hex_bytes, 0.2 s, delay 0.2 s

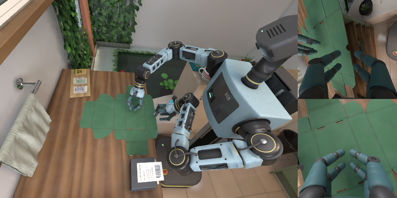R 33 704 504, -11 88 -46, -97 0 24, 9, tips 19 -13 131, 19 12 131, -19 13 131, -19 -12 131. L 193 705 470, -56 83 8, 82 56 -13, 30, tips 19 23 131, 19 -23 131, -19 -23 131, -19 22 131. Base. Camera 743, 14 76 63, 98 -18 0

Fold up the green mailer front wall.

7F87FA81F800800800E9C8008008008008008008008008008008008007CB77B89184B7F77ECBA6800800800800800800800800800800800800800800800
